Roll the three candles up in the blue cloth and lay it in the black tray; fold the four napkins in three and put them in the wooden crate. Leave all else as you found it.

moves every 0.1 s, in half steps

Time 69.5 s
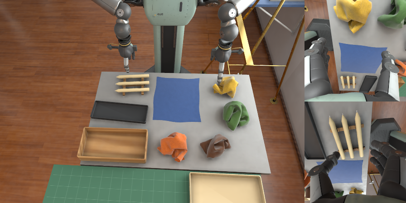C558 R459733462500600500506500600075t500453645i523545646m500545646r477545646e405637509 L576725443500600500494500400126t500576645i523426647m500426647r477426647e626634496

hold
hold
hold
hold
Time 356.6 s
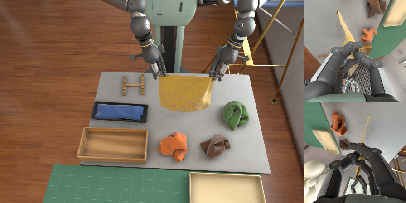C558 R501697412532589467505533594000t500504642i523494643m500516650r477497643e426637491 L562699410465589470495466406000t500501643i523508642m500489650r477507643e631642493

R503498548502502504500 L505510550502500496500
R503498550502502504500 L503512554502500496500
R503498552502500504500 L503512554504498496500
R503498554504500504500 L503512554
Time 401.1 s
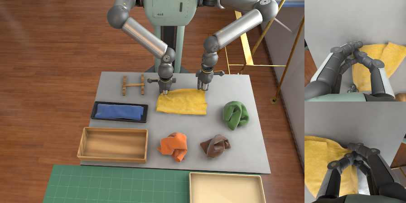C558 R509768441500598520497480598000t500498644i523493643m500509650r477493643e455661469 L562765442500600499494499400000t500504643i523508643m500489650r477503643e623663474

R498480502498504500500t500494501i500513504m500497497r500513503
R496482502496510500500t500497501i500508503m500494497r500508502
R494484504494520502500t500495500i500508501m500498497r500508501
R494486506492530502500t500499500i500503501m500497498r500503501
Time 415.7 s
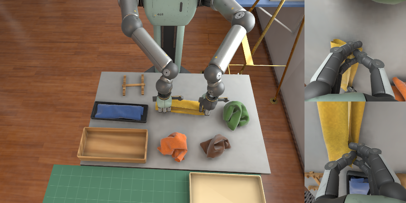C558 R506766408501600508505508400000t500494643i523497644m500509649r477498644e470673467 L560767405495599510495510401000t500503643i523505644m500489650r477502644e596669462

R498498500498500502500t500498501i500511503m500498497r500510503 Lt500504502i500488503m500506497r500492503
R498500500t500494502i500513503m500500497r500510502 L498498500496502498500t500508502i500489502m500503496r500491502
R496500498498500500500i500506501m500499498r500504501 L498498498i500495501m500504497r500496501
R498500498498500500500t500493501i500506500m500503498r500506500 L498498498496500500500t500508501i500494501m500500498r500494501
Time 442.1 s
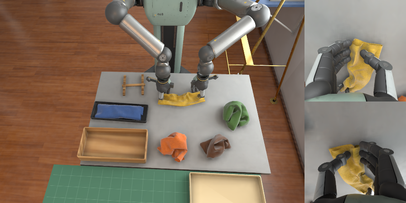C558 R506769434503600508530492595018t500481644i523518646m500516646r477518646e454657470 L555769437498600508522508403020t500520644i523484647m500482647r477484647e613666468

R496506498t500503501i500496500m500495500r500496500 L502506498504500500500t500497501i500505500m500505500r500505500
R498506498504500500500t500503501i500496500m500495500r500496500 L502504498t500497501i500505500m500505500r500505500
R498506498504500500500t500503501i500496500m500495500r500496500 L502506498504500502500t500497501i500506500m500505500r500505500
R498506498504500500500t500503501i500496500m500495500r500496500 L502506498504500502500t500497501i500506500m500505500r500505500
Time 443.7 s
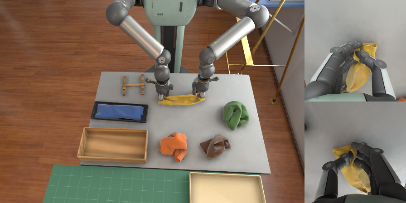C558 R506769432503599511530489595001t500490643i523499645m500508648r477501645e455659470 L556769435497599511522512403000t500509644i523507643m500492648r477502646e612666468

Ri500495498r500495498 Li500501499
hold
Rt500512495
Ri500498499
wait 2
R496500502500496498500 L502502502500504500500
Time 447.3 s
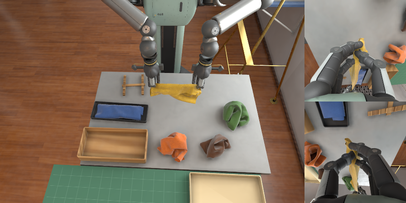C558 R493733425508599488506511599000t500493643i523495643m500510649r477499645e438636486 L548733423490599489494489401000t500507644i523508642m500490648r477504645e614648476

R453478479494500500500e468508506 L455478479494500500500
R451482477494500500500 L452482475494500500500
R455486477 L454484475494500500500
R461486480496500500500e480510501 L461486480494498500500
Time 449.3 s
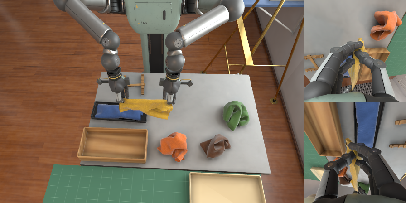C558 R452728398508598483506517598000t500493643i523494643m500510649r477499645e404638471 L508729396491598484494483402000t500507644i523508642m500490648r477504645e576646455

B540451500
B538453500
B534458500
B530464500
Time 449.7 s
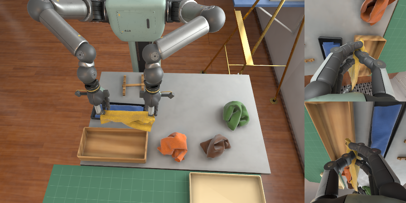C558 R431728383508598483506517598000t500493643i523494643m500510649r477499645e383638455 L487729381491598484494483402000t500507644i523508642m500490648r477504645e555645439

B524472500
B516481500
B508490500
hold
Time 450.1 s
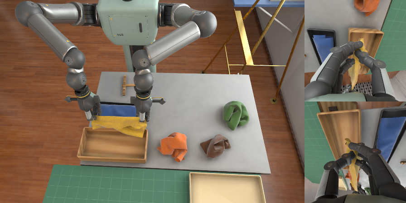C558 R424728377508598483506517598000t500493643i523494643m500510649r477499645e373638448 L479728375491598484494483402000t500507644i523508642m500490648r477504645e545645432

hold
hold
hold
hold
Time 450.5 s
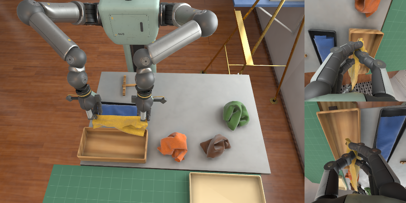C558 R425728378508598483506517598000t500493643i523494643m500510649r477499645e373638448 L480728376491598484495483402000t500507644i523508642m500490648r477504645e545645432

hold
hold
hold
hold
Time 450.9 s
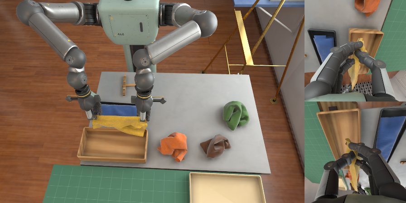C558 R425728378508598483506517598000t500493643i523494643m500510649r477499645e373638448 L480728376491598484495483402000t500507644i523508642m500490648r477504645e545645432

R496500494498500500500 L496500494498500500500
R491502484496500500500 L491502484496500500500
R486504473494500502500 L486504473494500498500
R484506467492500502500 L484504465492500498500
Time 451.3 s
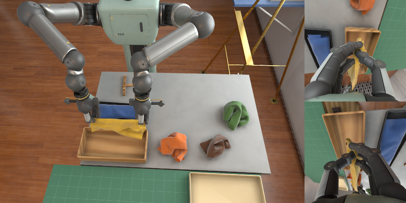C558 R422729373507598480505520598000t500493643i523494643m500510649r477499645e374639448 L478729371491598481494480402000t500507644i523508642m500490648r477504645e542646431

R482506461490500503500e503520484 L480504459490500499500
R477506455490502503500e501528480 L478506457490500499500
R477506453490502503500e505526480 L475506455490500499500
R477508455490500503500 L477508453488500499500
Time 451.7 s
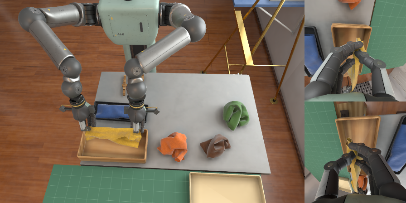C558 R418731363505596473506526596000t500493643i523494643m500510649r477499645e374643444 L472731361492596474494474404000t500507644i523508642m500490648r477505644e534648429

R484514459490500503500 L482512457488498499500
R488520461490500503500e507528480 L486520461490498499500
R492530464492500502500e506540474 L492528464
R494536468e509540475 L496536468496500500500
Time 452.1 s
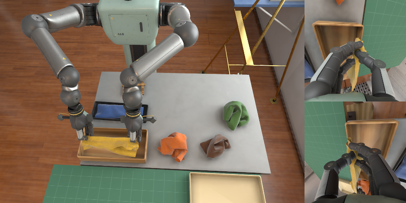C558 R415736354504595468505532595000t500493643i523494643m500510649r477498644e375649441 L469737352493595469495469405000t500507644i523508642m500490648r477505644e527652426

R498536472496500500500 L498538472494502500500
R501532474 L501534476
R501526482496500500500 L501524482
R499518488 L501516488498500500500
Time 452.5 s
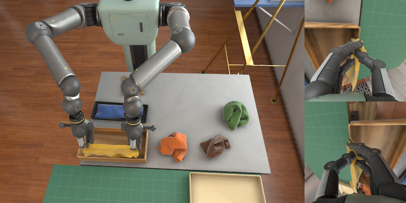C558 R415743349503594466505534594000t500493643i523494643m500510649r477498644e377654437 L469744346493594467494467406000t500507644i523508642m500490648r477505644e525657424

L502508494
R500500500 L502500500
hold
hold
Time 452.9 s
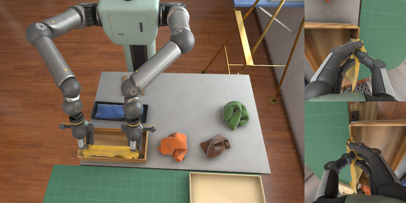C558 R414744348503594466505534594000t500493643i523494643m500510649r477498644e377655437 L469744346493594466494466406000t500507644i523508642m500490648r477505644e524658423

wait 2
R500502504 L502504504
R500508504500502500500 L502510504500498500500
R500514504502502500500 L502516504502498500500
R500518504 L500518504
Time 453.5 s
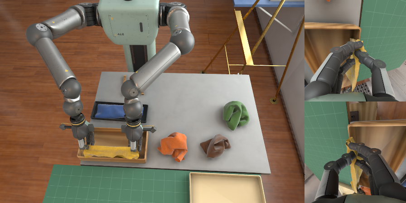C558 R414745348503594466506534594000t500493643i523494643m500510649r477498644e377656436 L469746346493594467495466406000t500507644i523508642m500490648r477505644e524660423

R500522506502500502500 L500522506502500500500
R500524508504500502500 L502524508504498498500
R503524510506502502500 L503526510506498498500
R501524514508502502500 L501524514508500500500
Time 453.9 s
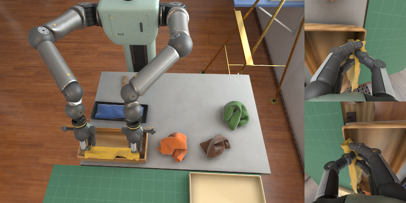C558 R415751349502595469506531595000t500493643i523494643m500510649r477498644e378659435 L469751347495595469495469405000t500507644i523508642m500490648r477505644e522663422

R501522516510500501500 L503522514508500500500
R503520518510500501500e511526487 L503520518510500497500
R503520520512500501500e511528487 L501520520512500497500
R501520520512500501500 L501520520512500499500
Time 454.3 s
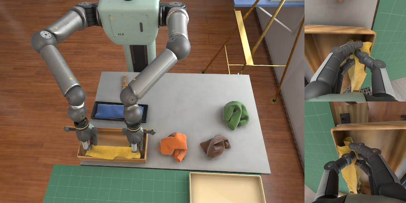C558 R415757353501597477506523597000t500493643i523494643m500510649r477498644e380663433 L469757351496597477495477403000t500507644i523508642m500490648r477505644e520665421

R501518520514500501500 L501520520514500499500
R501516520514502499500 L503518522514498499500
R503516522514500499500 L501516522516498499500
R501516524516500499500 L501516522516500499500
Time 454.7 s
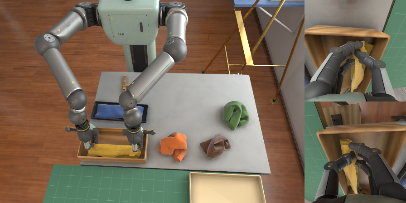C558 R415761357501599487506513599000t500493643i523494643m500510649r477498644e383665431 L469762355497599488495488401000t500507644i523508642m500490648r477505644e516668421

R501514522516500499500 L503514520514500499500
R501512518514500499500 L503514520514500499500
R501510516510500499500 L503510518510500499500
R501506514508500500500 L503506512506500500500
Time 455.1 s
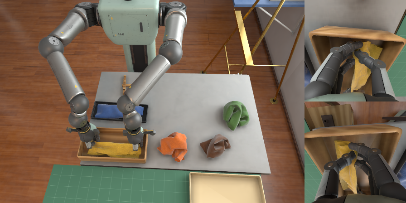C558 R415764361502600498506502600000t500493643i523494643m500510649r477498644e386668429 L469765359497600498495498400000t500507644i523508642m500490648r477505644e513671421

L502502508504500500500
hold
hold
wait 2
R502500502
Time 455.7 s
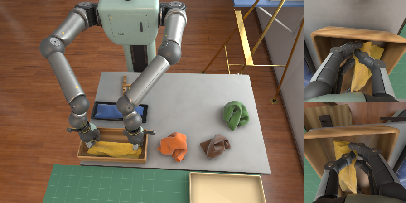C558 R415765362502600500506500600000t500493643i523494643m500510649r477498644e387668429 L470765359498600500495500400000t500507644i523508642m500490648r477505644e512672421

L504498504
hold
hold
hold
R500498506502500500500 L502500506502500500500
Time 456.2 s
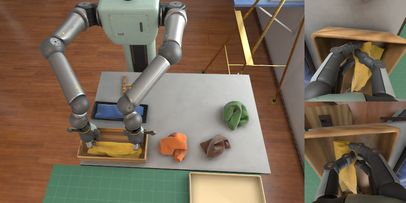C558 R416765362502600500506500600000t500493643i523494643m500510649r477498644e388668429 L470765359498600500495499400000t500507644i523508642m500490648r477505644e512672421

R500498508504500500500 L502500508506500500500
R500500508508500502500 L503500510508500498500
R501500510512500501500 L501500512510502497500
R501500512512500499500 L501500512510502499500
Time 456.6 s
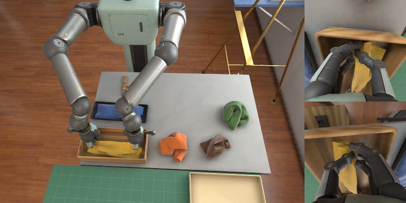C558 R416765363502600506506494600000t500493643i523494643m500510649r477498644e392669428 L470766361499600505494505400000t500507644i523508642m500490648r477505644e508673421

R501500512510502499500 L501500512510500499500
hold
R500500506502500500500 L502498508504500500500
hold
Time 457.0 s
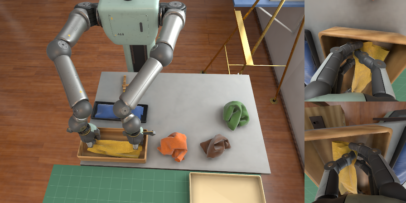C558 R416765364502599510506490599000t500493643i523494643m500510649r477498644e394670427 L470766362499599510494510401000t500507644i523508642m500490648r477506644e503675422

L502498506500500500500
R500498504
L502498504
hold
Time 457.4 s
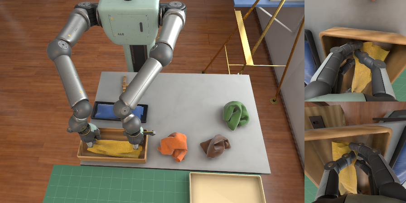C558 R416765364502599510506490599000t500493643i523494643m500510649r477498644e394670427 L470766362499599511494511401000t500507644i523508642m500490648r477506644e503675422

R500498502 L502500504
R500498500498500500500t500509495i500501500m500485494r500498499 L502500502498500500500t500489494i500499500m500514494r500501499
R500500500t500504499i500506502m500491496r500504501 L502500500496500500500t500495497i500492502m500508496r500494501
R500498500498500500500t500498501i500512503m500496497r500509502 L502498500t500500501i500487503m500504497r500489502
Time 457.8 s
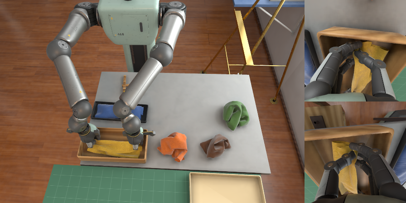C558 R415765364502600509506490599000t500493643i523497644m500510649r477500645e394670427 L470766361499600509494509401000t500507644i523504643m500490648r477503644e503675422

R500498500496500500500t500492502i500517503m500502498r500514502 L502498500496500500500t500506501i500482504m500499498r500484502
R500498498496500500500t500495502i500513502m500499498r500510502 L502498500t500504502i500487503m500502498r500489502
R500500498496500500500t500493502i500511501m500503499r500508501 L502498500496500502500t500507501i500490502m500499499r500491501
R502500498t500497501i500504501m500502500r500503501 L500500498496500502500t500504501i500497501r500497501
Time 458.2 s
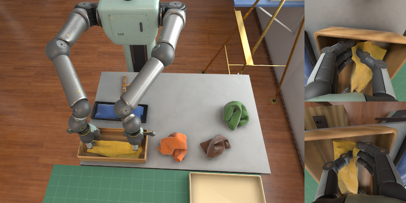C558 R415766363502600507506493600007t500487645i523513647m500511647r477512647e393670428 L470766360499600507494507400004t500512645i523489647m500490646r477489646e505675421

R502498498496500500500t500495500i500505500m500505500r500505500 L502500498496500500500t500506500i500496500m500495500r500495500
R502498498t500498500i500501500m500502500r500502500 L500498500496500500500t500502500i500499500m500497500r500498500
R500498500496500500500t500495500i500504500m500505500r500505500 L500498500496500500500t500505500i500495500m500495500r500495500
R500498500t500498500i500501500m500502500r500502500 L502498500t500502500i500498500m500498500r500498500
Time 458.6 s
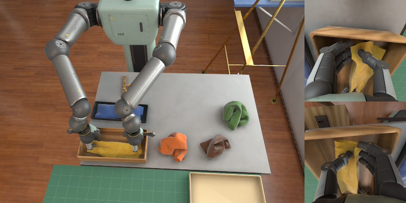C558 R415766362502600504506496600015t500483645i523516647m500516647r477516647e392670428 L469766359498600504494504400013t500516645i523485647m500485646r477485647e506674421

R500498500498500500500t500495500i500504500m500505500r500505500 L502500500498500500500t500505500i500495500m500495500r500495500
Rt500493500i500507500m500507500r500507500 L502498502t500507500i500493500m500493500r500493500
Lt500507500i500493500m500493500r500493500
hold
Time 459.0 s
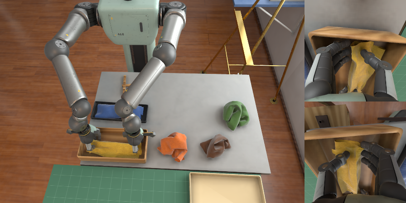C558 R415766361502600504506496600027t500477645i523522647m500522647r477522647e392670428 L469766359498600504494504400026t500523645i523479647m500479646r477479647e506674421

hold
hold
hold
R500488502498500500500 L502490504498498500500
R500478502496500500500 L502480504496498500500
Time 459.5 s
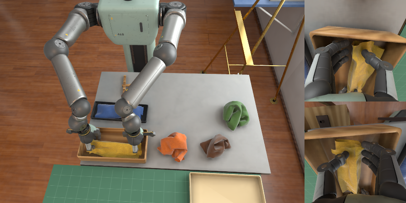C558 R415764361502600503506497600030t500476645i523523647m500523647r477523647e391670428 L470765359498600503495503400029t500524645i523477647m500477646r477477647e507674421

R500466502494500500500 L504466504494500500500
R500458500492500500500 L502458504494500500500
R500452502492500500500 L502452502494500500500
R500446504492498500500 L502448504492500500500
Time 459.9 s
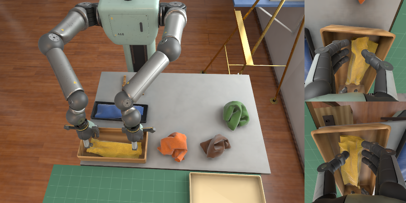C558 R415755361502600497506502600030t500476645i523523647m500523647r477523647e388664430 L470756358498600498494498400029t500524645i523477647m500477646r477477647e511667422

R498446506492500500500 L506446508492500500500
R494446508490500501500 L513448509490500503500
R489450515490500499500 L521452513490500503500
R487454517488500497500 L527454516490500505500e557464511
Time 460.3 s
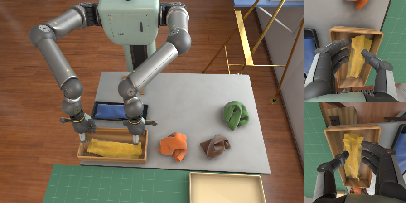C558 R414745362502600491505509599030t500476645i523523647m500523647r477523647e380657435 L472746360497600491495491401029t500524645i523477647m500477646r477477647e521659423

R485458517488500497500 L525458517488500505500
R487462517490500499500 L523462515490500505500
R491470513492500498500 L519470511492500502500
R492480508 L514480507494500502500
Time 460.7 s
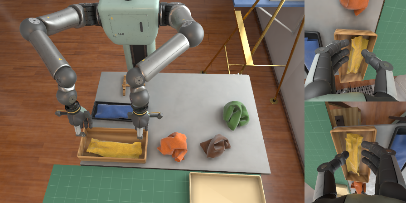C558 R411737365504598482506517598030t500476645i523523647m500523647r477523647e371652440 L477738362494598483495483402029t500524645i523477647m500477646r477477647e533653426

R496488504498500500500 L508490506
hold
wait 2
R500498504
hold
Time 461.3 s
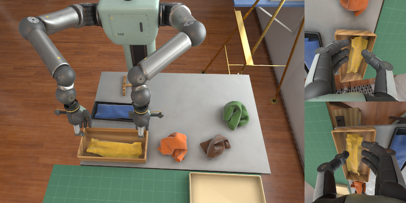C558 R410736365504598482506518598030t500476645i523523647m500523647r477523647e370652441 L478737362494598483495482402029t500524645i523477647m500477646r477477647e535652427

L500498502
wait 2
L498500500498500500500t500501500i500499500m500499500r500499500
L496502496496500500500
L494504492494500498500t500504500i500496500m500496500r500496500
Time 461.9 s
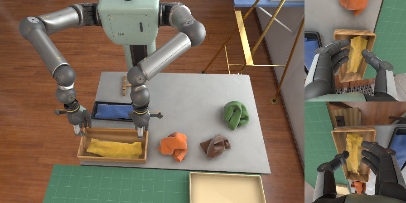C558 R410736365504598482506518598030t500476645i523523647m500523647r477523647e370652441 L477737362494598482495481402030t500525645i523477647m500477646r477477647e534652427

L493506490492500498500t500501500i500499500m500499500r500499500
L491506488490500499500t500504500i500496500m500496500r500496500
L491506488490500499500t500501500i500499500m500499500r500499500
L491508486488500499500t500504500i500496500m500496500r500496500
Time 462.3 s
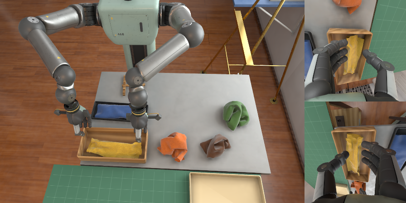C558 R410736365504598482506518598030t500476645i523523647m500523647r477523647e370652441 L475739359495597475495475403036t500528645i523474647m500474646r477474647e533653426

L491508486488500501500t500501500i500499500m500499500r500499500
L489508487488500501500t500504500i500496500m500496500r500496500
L491508486490500499500t500501500i500499500m500499500r500499500
L489508487490500499500t500504500i500496500m500496500r500497500
